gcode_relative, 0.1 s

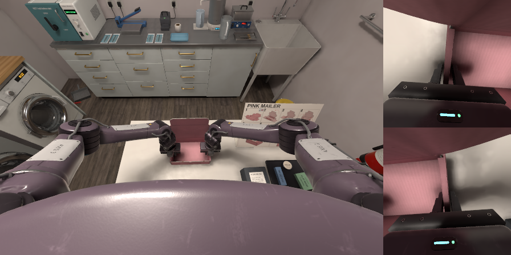R 410 -103 22, 0 0 -100, 3 -100 0, 16. L 402 119 21, 0 0 -100, 3 -100 0, 24. Base. Head 0 60. Camera 125 0 838, 50 0 -87, 0 -100 0

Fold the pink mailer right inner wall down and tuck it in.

T1 G91 G1 X-0.6 Y-0.2 Z6.1 A0.0 B0.0 C0.0 S26.1
T2 G91 G1 X-0.3 Y0.4 Z5.9 A0.0 B0.0 C0.0 S28.5
